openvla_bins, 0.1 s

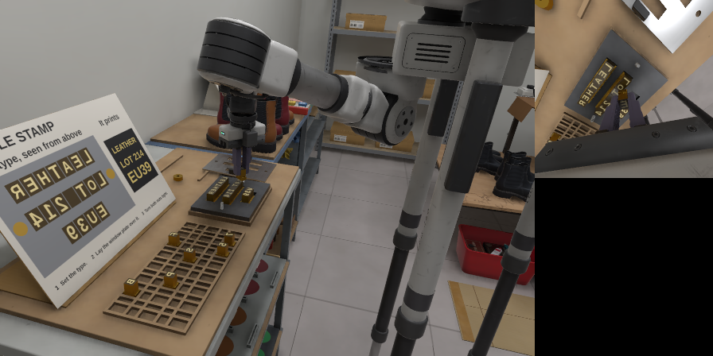R -68 -23 1015, -6 91 41, 80 -20 56, 15. Base. Camera 502, 6 -91 -42

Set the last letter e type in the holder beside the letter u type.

136 129 137 130 98 115 0 128 128 128
